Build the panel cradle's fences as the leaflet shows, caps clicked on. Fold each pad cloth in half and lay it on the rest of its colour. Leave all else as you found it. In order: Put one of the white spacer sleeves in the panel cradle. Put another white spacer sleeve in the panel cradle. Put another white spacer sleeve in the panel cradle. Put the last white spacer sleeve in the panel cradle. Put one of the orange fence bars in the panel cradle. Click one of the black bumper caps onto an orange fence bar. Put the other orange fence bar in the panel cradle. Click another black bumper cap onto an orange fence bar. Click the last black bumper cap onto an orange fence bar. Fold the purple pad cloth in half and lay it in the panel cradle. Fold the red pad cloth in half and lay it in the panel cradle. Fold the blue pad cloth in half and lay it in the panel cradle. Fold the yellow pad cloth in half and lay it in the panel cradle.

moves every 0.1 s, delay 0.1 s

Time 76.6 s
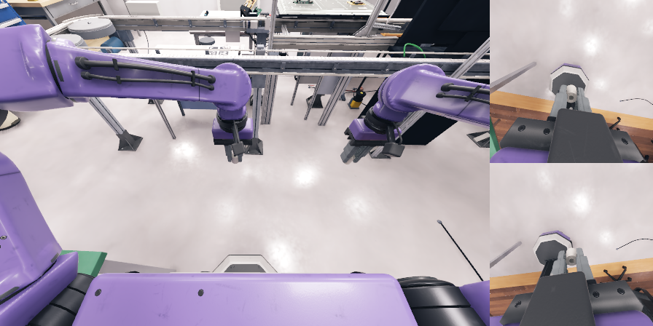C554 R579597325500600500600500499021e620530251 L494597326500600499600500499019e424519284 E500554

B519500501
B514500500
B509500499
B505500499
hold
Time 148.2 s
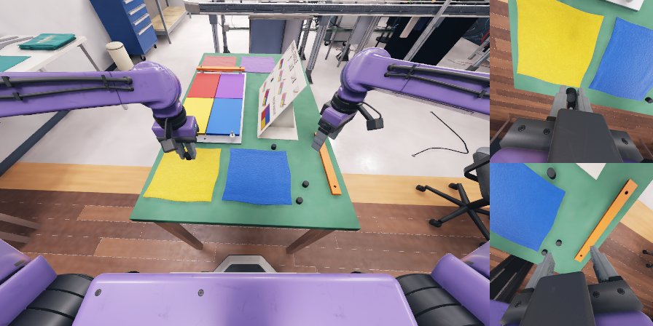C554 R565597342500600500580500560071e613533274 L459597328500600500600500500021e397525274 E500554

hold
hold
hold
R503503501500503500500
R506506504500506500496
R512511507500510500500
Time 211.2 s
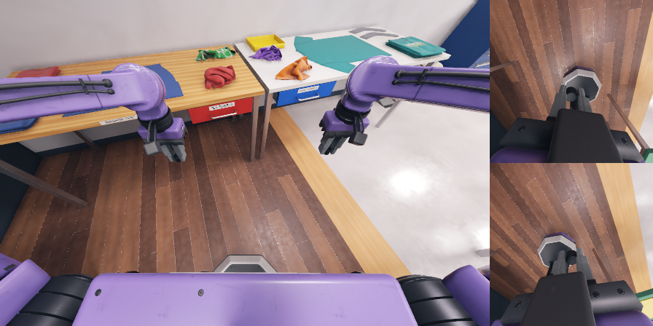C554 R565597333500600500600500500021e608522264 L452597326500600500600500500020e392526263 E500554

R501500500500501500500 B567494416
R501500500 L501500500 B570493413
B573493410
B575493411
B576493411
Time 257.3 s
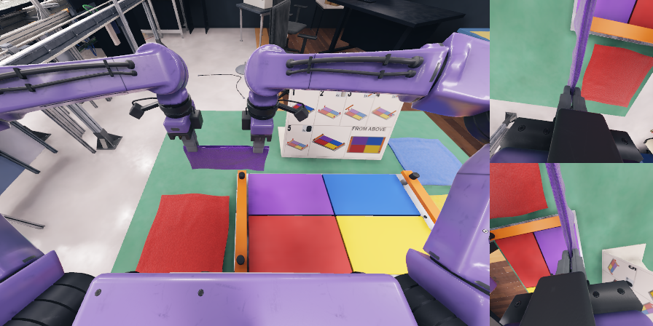C554 R512592329500600500502500600007e584526290 L465591330500600500498500400007e397531280 E500554

R533498472 L532498471e514489502
R533499472 L532499471e516488502
R533499472 L533498471e518487502
R533499472 L533499471499499500500e520487502
R533499473500499499500 L533499473e521487503
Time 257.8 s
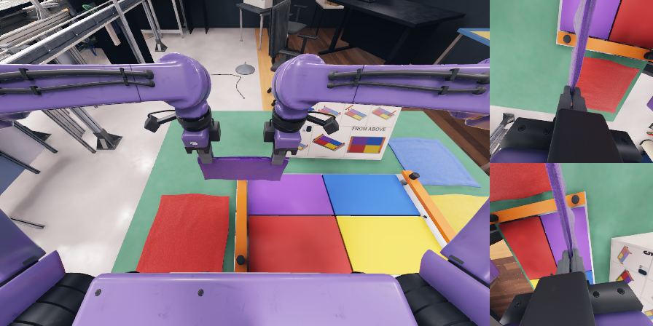C554 R525591318499600500501500600007e599527282 L477591319500600500499500400007e402526281 E500554

R534499474 L532499474e522488503
R533500476 L532499475e523488503
R532500477 L532500476e524489503
R532501478 L532501477e525489503
R532502479 L532502479e526490504
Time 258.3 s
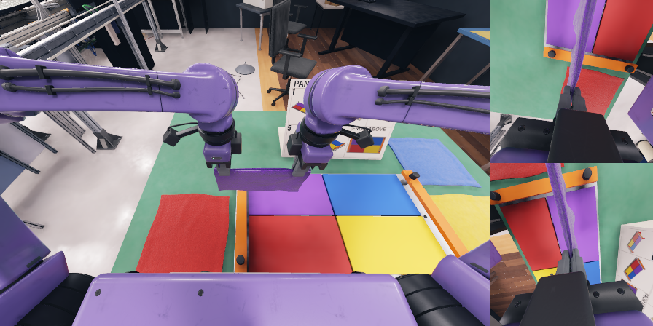C554 R537591309499600500501500600007e612530272 L489590309500600499500499400007e411521282 E500554

R532505480 L532504480e527492505
R532507481 L532507481e528493506
R532510481 L532510481e529495506
R533512482 L532512482e531496506
R533514482 L533513482e532497506
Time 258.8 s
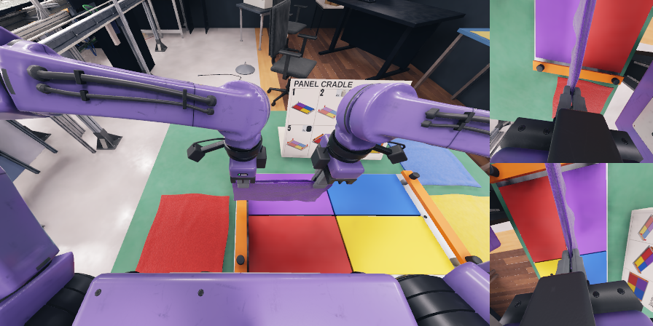C554 R549593301499600500501500600007e623538262 L502593301500600499500499400007e421518283 E500554

R532515483 L532514483e533498506
R529514485e520542478 L530514485e531499506
R525512488e516539482 L526513487e527500505
R517508493499499499500 L521511490e522501504
R510504496 L516508493e517501503
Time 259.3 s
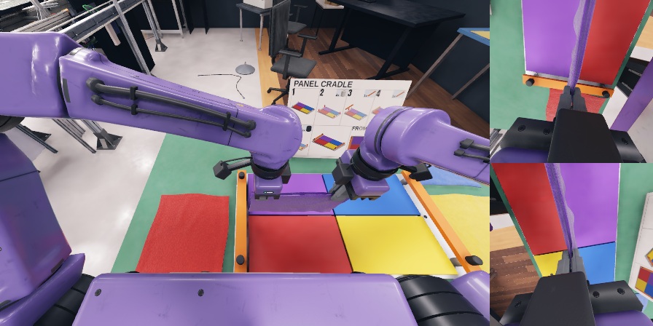C554 R560598295499600500501500600007e632554252 L512597296500600499500499400007e433517286 E500554

hold
L505502498
hold
hold
hold
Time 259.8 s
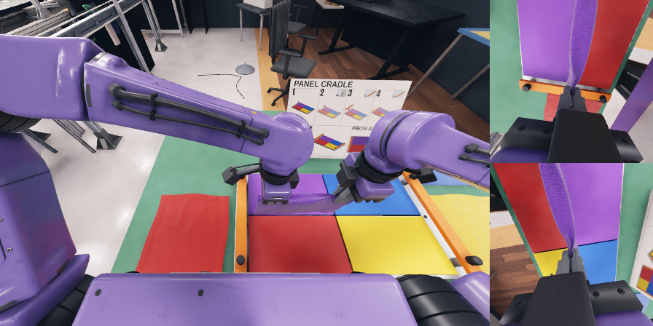C554 R563599294500600499500501600007e633557251 L516599294500600499499499400007e437517286 E500554

hold
hold
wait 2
R500503501 L499503501
R500506501499500500500 L499506502
R501510502498500500500 L499510503499499500500
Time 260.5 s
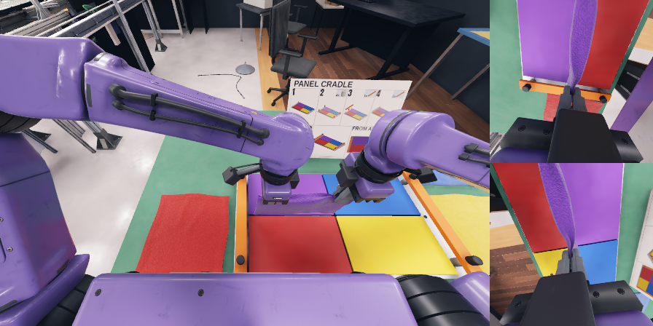C554 R563599294500600499500501600007e633557251 L516599294500600499499499400007e437517286 E500554

R501514503 L499513504498499500500
R502517504497500500500 L499516506497499500500
R502520506496500500500 L498518508496500500500
R502519507495500500500 L499519510495500500500
R501518508493500500500 L499518511493500500500
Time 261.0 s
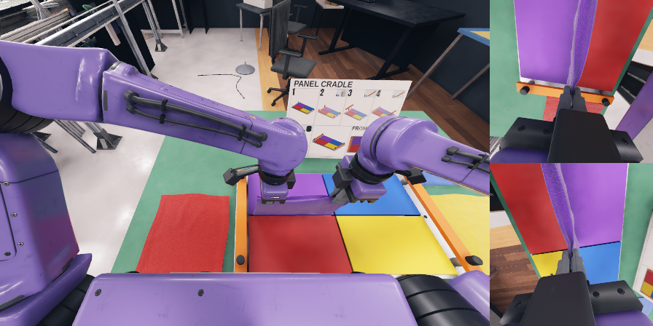C554 R563604296500600496500504600007e633558252 L516604296500600497500497400007e438520289 E500554

R500516509492500500500 L499517511492499500500
R500516510492500500500 L499515511491500500500
R500515512491500500500 L499514512491500500500
R500513513491500500500 L499513513491500500500
R500512514491500500500 L500512513491500500500
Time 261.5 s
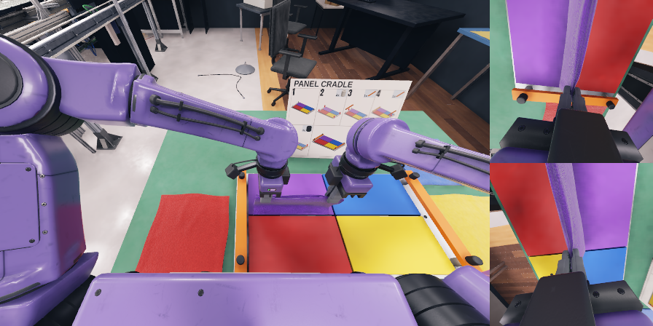C554 R563611299500599487500513599007e631556257 L516611300500599487500487401007e439526294 E500554

R500512514491500500500 L500512514491500500500e501521515
R500512515491500500500 L500512514491500500500e501522515
R500511515492500500500 L500512514491500500500
R500511515492500500500 L499511514491500500500
R500511515491500500500 L500511514491500500500
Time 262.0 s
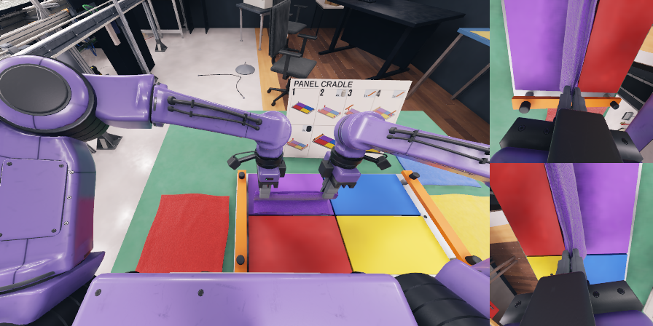C554 R563616305500597475500525597007e627552265 L516616305500597475500475403007e439533300 E500554

R500511515491500500500 L499511514491500500500
R500512515491500500500 L500512514491500500500
R500512514491500500500 L499513515491500500500
R500512514491500500500 L500512514491500500500
R500512514491500500500 L500512514491500500500
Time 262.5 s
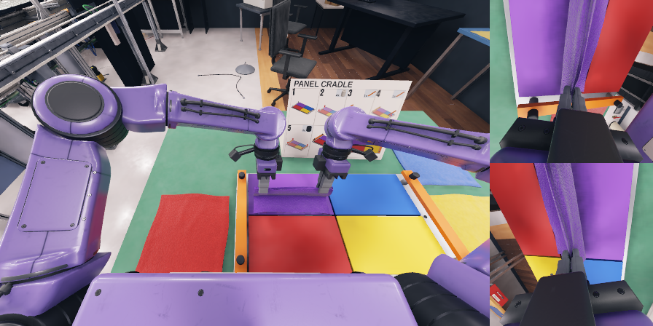C554 R563620311500593464500536593007e622550274 L516620311500593464500464407007e441541304 E500554

R500512515491500500500 L500512514491500500500
R500512515491500500500 L500512515491500500500
R500512516492500500500 L499512516492500500500
R500512517492500500500 L499512517492500500500
R500511517492500500500 L499511517492500500500
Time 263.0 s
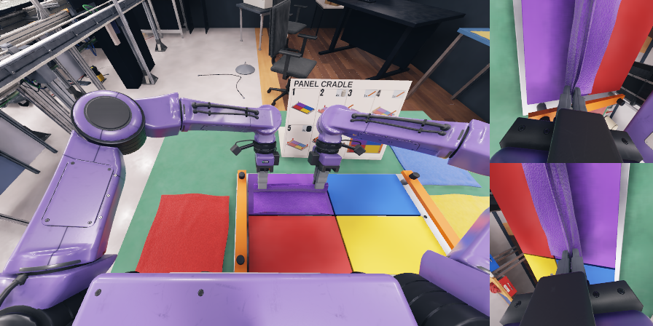C554 R563625316500588453500547588007e616550282 L516625316500588453500453412007e445549307 E500554

R500510516493500500500 L500510516493500500500
R500509515494500500500 L500509515494500500500
R500507512e490509513 L500508512495500500500
R500505510497500500500e492507510 L500506509
R500503506498500500500 L499503506498500500500
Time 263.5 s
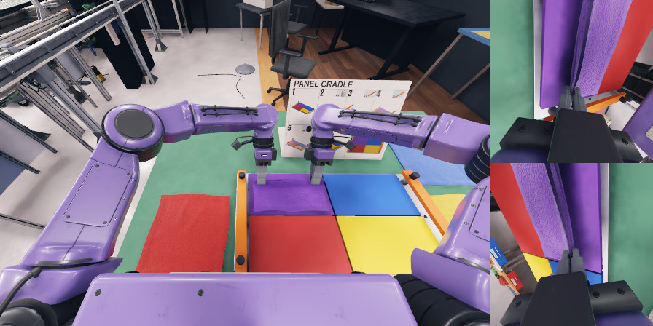C554 R563629322500584445500555584007e610552289 L516628322500584445500445416007e449556309 E500554

hold
hold
L500500500
hold
hold
hold
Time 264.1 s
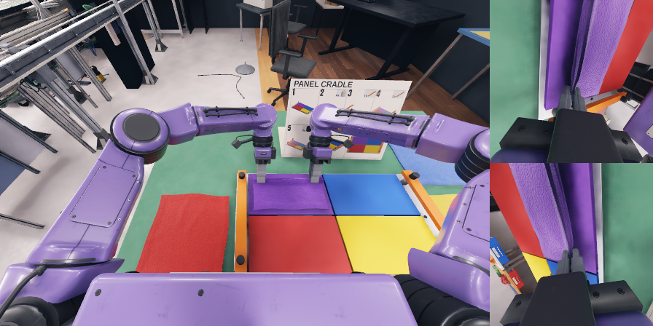C554 R563629324499583444500556583007e609553291 L516629324500583444500444417007e450558309 E500554

R500500500500500500515 L500500500500500500515
hold
hold
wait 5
R500499502 L500499502
R500497504 L500497505
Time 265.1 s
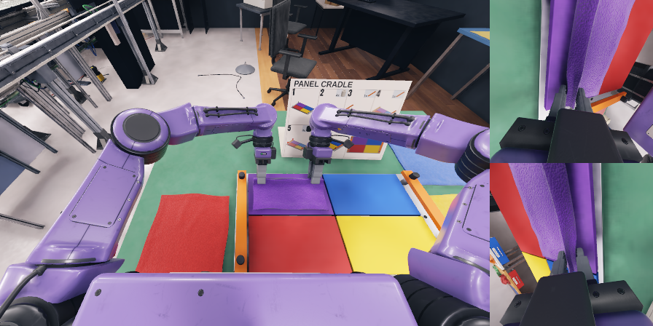C554 R563629324499583444500556583022e609553291 L516629324500583444500444417022e451558309 E500554

R500495508 L500495508
R500493511 L500493511
R500489513501500499500 L500490513501501500500
R500486514503500499500 L500487514503501500500
R500483514504500500500 L500483514504501500500
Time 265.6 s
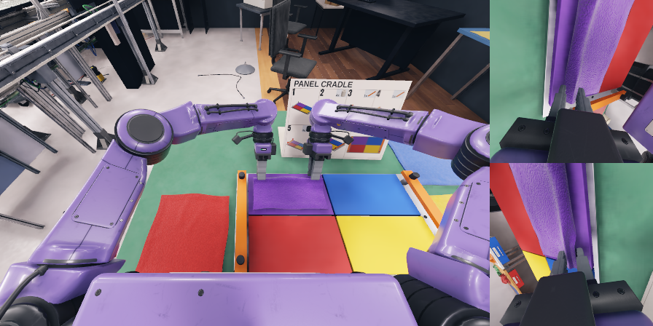C554 R564627327500583444500556583022e607552292 L516627328500583444500444417022e452558309 E500554

R500482512505500500500 L500481513506500500500
R500482510506500500500 L500481511506500500500
R500482508506500500500 L500482508505500500500e498490498
R500485506 L500485505504500500500e497493499
R500488504503500500500 L500488503503500500500
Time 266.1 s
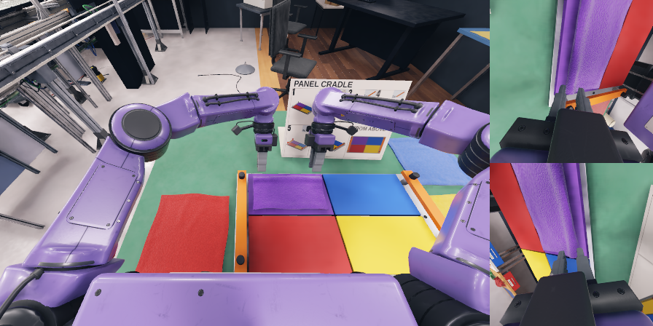C554 R564620332500587450500550587022e606549291 L516620332500587450499450413022e453555308 E500554

R500493502
hold
R500498500
hold
hold
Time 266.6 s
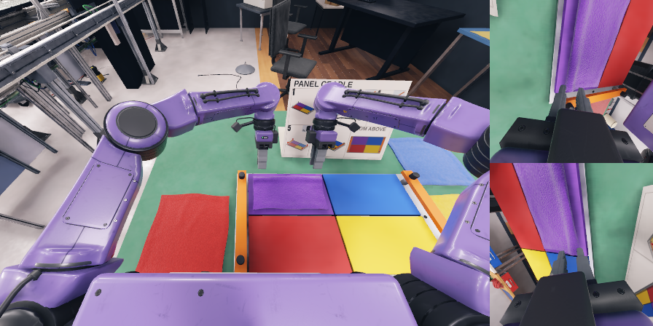C554 R564618333500588452500548588022e606547291 L516618333500588452500452412022e452553308 E500554

hold
R495496499502500500500 L495496499502500500500
R489492498505500500500 L489491498505500500500
R480484497508500500500 L480484497508500500500
R471479496511500500500e501489493 L471479496511500500500
R461478495514500500500e499487494 L461477496514500500500
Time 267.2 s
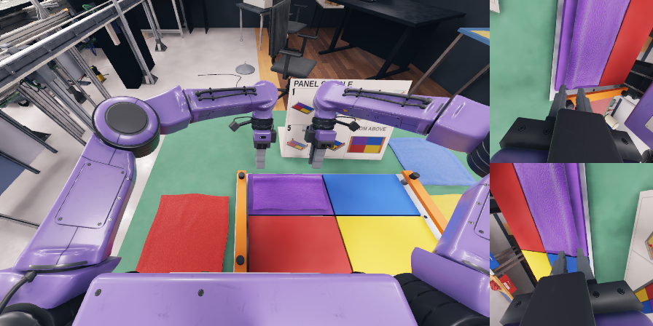C554 R562617332500589454500546589022e606546289 L514617332500589454500454411022e448550307 E500554

R453481495516500500506e495487497 L453480495516500500506
R447487494515501500500e488486502 L448486494514500500500
R444493493512501500506e481488508 L444493493512500500507
R442497493510501500500e475489512 L443498493509501500500
R441500493508500500505 L441500494508501500505
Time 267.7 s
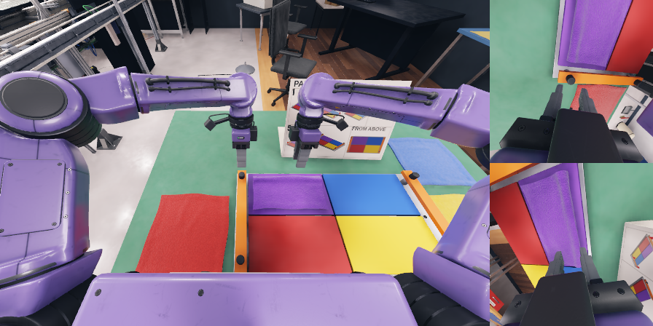C554 R544610331500596472501528596034e604541289 L497609331500596473500473404033e428538302 E500554

R441501493508500500500 L441501494507501500500
R440501493508501501506 L440501494507501500506e444501473
R439501493508501501500 L439501494507501500500e445505471
R438501493508501501505 L438502494507501500505e445509468
R437502494508500500500 L436502495508501501500e446511464
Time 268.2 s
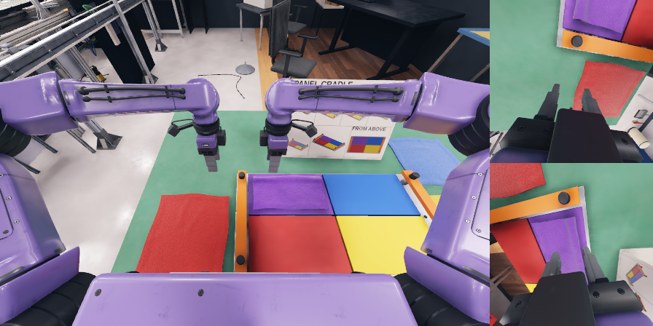C554 R521610328500599483502517599045e591536295 L474610328500599483498483401044e406536292 E500554

R436503494508500500505 L435503495508501501505e448515461
R434504495508501500500 L434503496508501501500e450520458
R434504495508501501504 L434504496507500500504e453525456
R439504495507501501500 L439504497506500500500e459527458
R446504496506500501500 L446504498505500501500e465527462
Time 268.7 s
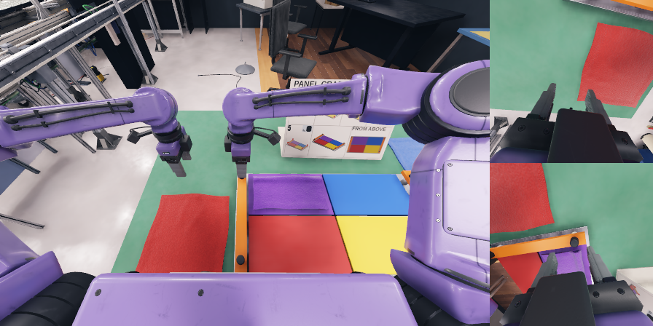C554 R497611326501600493503507600059e571534299 L449610327501600494497494400058e386542277 E500554

R457503497505500501500 L457504498504500501500e475523470
R468503499 L467503499503500501500
R481502499 L479502500502500501500
R490501500
R496500500501500500500
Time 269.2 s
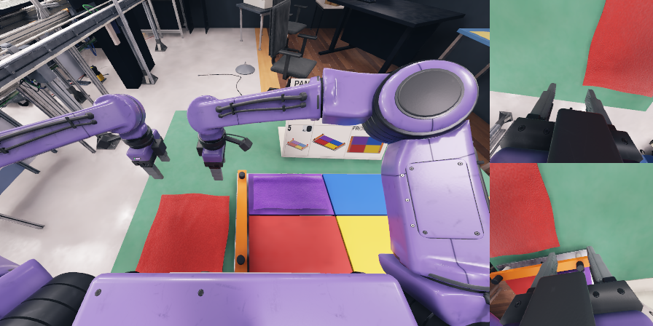C554 R481612325500600499503501600059e557534300 L434612326501600499497499400058e376551265 E500554

L499500500
hold
hold
B499500500
B492500500
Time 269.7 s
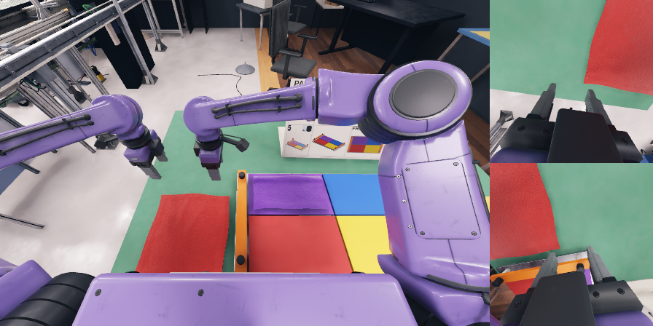C554 R479612325500600500503500600059e556534300 L432612326500600500497500400058e375551264 E500554

B478500500
B462500499
B450500499
B442500499
B439500499
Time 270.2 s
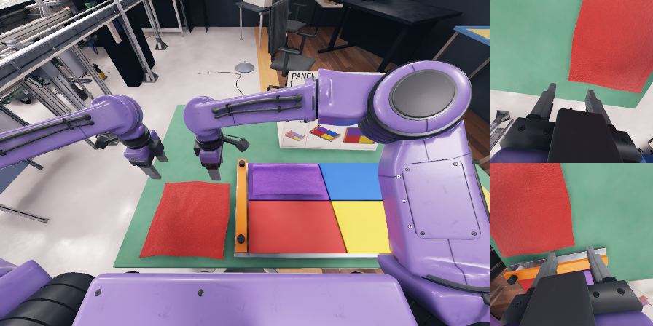C554 R479612325500600500503500600059e556534302 L432612326500600500497500400058e375551267 E500554

B440500499
B448500499
B459500499
B475500499
B490500500
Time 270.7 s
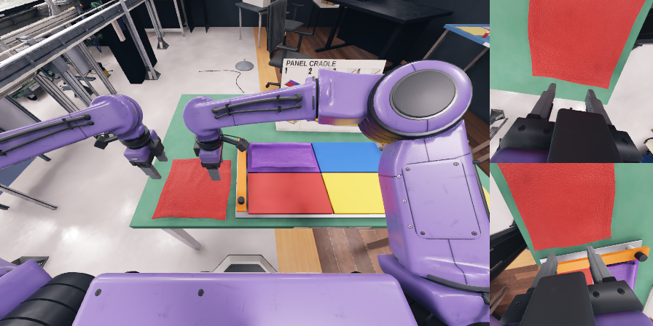C554 R479612325500600501503499600059e556534302 L432611327500600500497500400058e375551267 E500554

hold
hold
hold
hold
hold
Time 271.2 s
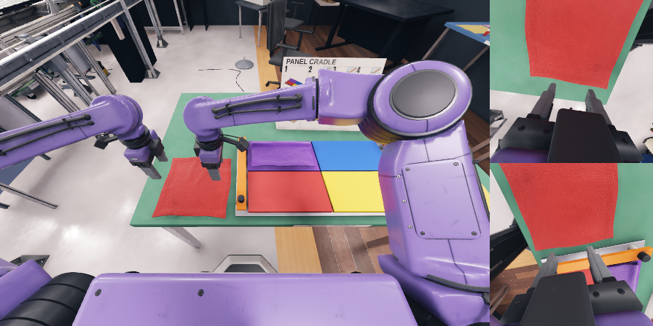C554 R479612325500600500503500600059e556534299 L432612326500600500497500400058e375551264 E500554

hold
hold
R500504500 L500504500
R500508499 L500508499
R500516498 L500516498
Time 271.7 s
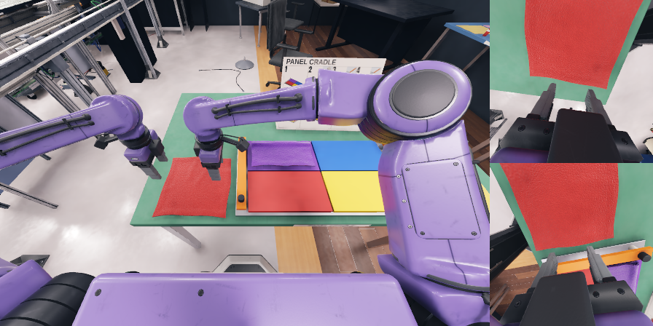C554 R479612325500600500503500600059e556534299 L432612326500600500497500400058e375551264 E500554

R500523499 L500523499
R500530499 L500530499
R500535498 L499535499
R500539498e495518509 L500539499
R500540499 L500540499
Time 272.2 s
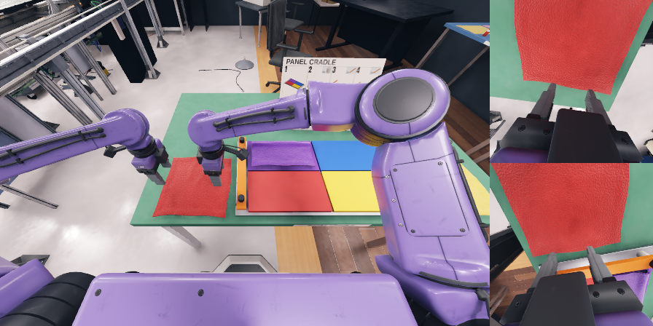C554 R479622324501600500503500600059e554537301 L432622326500600500497500400058e375553265 E500554

R500538499 L500537499
R500533500 L500533499
R500526500 L500526499
R500519499 L500520499
R500512500
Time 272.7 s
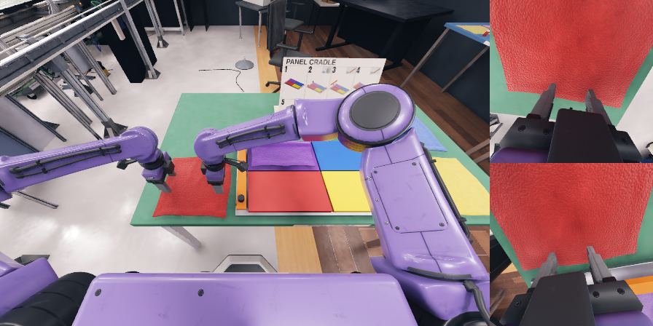C554 R479635324501600500503500600059e552544304 L432635325500600500497500400058e375557268 E500554

R500506500 L500506500
hold
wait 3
R501501500 L500501500
R501502500 L500502500
R500503500 L500503500
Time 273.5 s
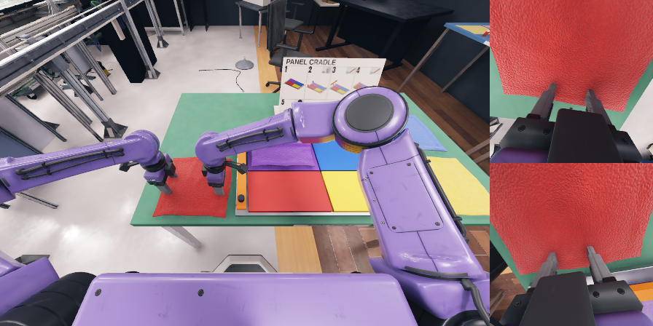C554 R479638324500600500503500600059e551545304 L431638325500600500497500400058e375557269 E500554

R500504500 L500504500
R500504500 L500504500
hold
hold
R500503500500500500490 L500503500500500500490
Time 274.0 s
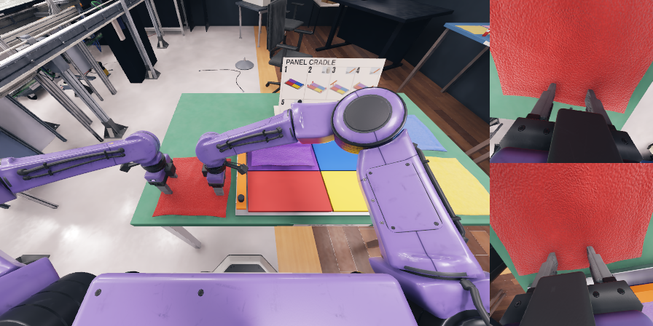C554 R479639325500600500503500600059e551545305 L431638326500600500497500400058e375557269 E500554

R500503500500500500490 L500503500500500500490
hold
R500503500499500500503 L500503500500500500503
R500502500499500500493 L500503500499500500493
R500502500499500500490 L500503500499500500490
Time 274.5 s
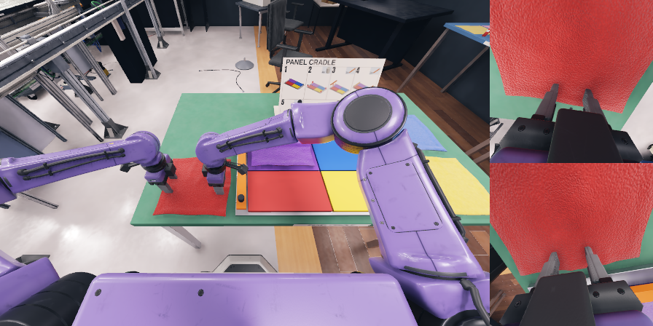C554 R479639324500600500503500600052e551545305 L431638326500600500497500400049e375557269 E500554

R500503500500500500500
R500503500500500500503 L500503500500500500503
R500503500500500500493 L500503500500500500492
R500503500500500500490 L500503500500500500490
hold
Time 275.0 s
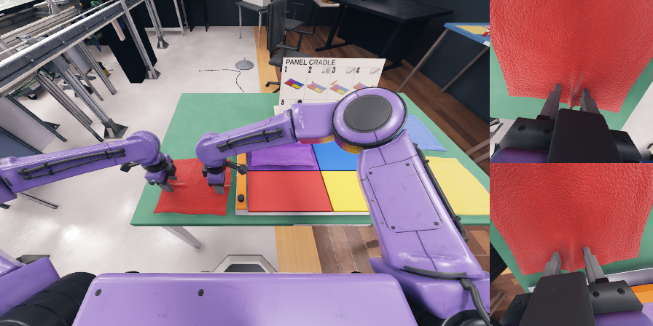C554 R479639324500600500503500600043e551545305 L431638326500600500497500400035e375557269 E500554

hold
R501503501500500500492 L500503500500500500492
hold
hold
R500500501 L500500501
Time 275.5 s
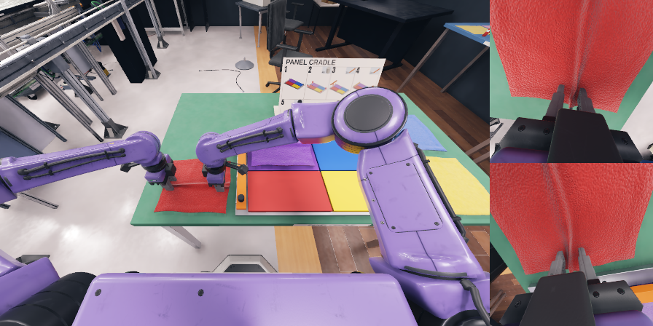C554 R479639324500600500503500600028e551545305 L432638326500600500497500400028e375557269 E500554

hold
hold
R500501500500500500503
L500501500500500500503
R500501500500500500490 L500501500500500500492
R500502500500500500490 L500502500500500500490
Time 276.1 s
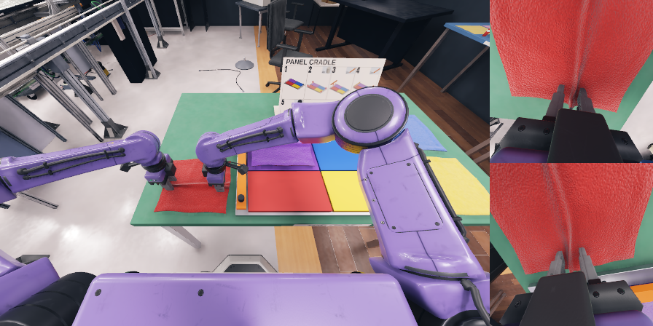C554 R479638324500600500503500600030e551545305 L432638326500600500497500400028e375557269 E500554

hold
L500503500
R500503500500500500490 L500503500500500500490
R500503500500500500490 L500503500500500500490
R500503501500500500496 L499503501500500500495
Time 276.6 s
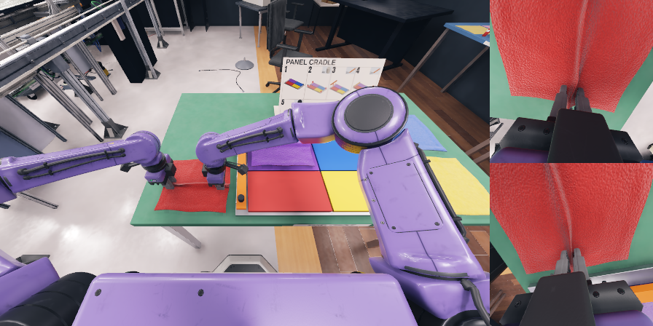C554 R479638324500600500503500600012e551545305 L432638326500600500497500400012e375557269 E500554

L499503501
R500503501500500500495
R500503501500500500495
hold
hold
hold
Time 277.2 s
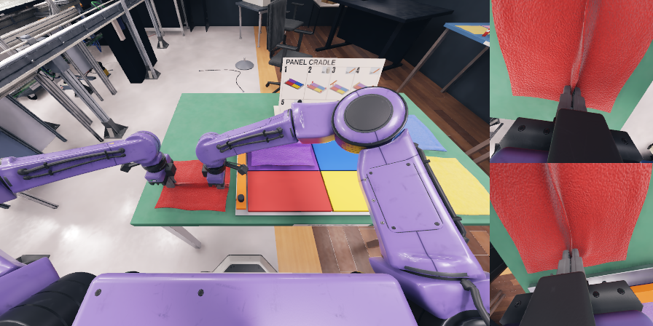C554 R479638324500600501502499600005e551545305 L432638326500600500497500400007e375557270 E500554

hold
hold
hold
hold
hold
L499504501
hold
L499503501
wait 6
R500504501
hold
R500503501 L499504501
hold
L499503501
hold
hold
hold
hold
hold
R500504501
hold
R500503501 L499504501
hold
L499503501
hold
hold
hold
hold
hold
L499504501
R500504501
L499503501
R500503501
hold
hold
hold
hold
R500504501 L499504501
hold
R500503501 L499503501
hold
hold
hold
hold
hold
L499504501
hold
hold
R500499501 L499499501
R500495501 L499494501
R500487501 L499487501
R501479501 L499479500
R501470500 L499471499
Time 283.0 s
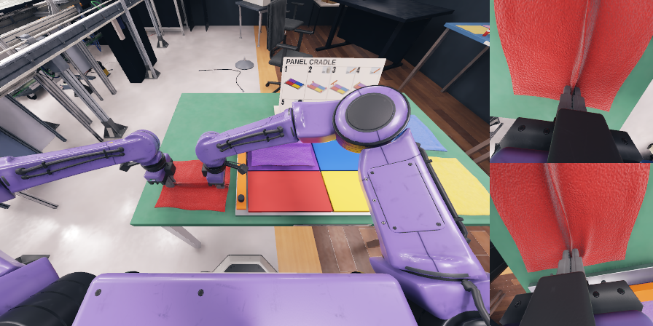C554 R479637324500600500503500600005e551544304 L432637326500600500497500400006e375557268 E500554

R501464500 L500464499
R500462499499500499500e506484493 L500462500
R500461500e506485493 L500461500
R500461500e506486493 L500461500
R501461500e506485492 L500460500
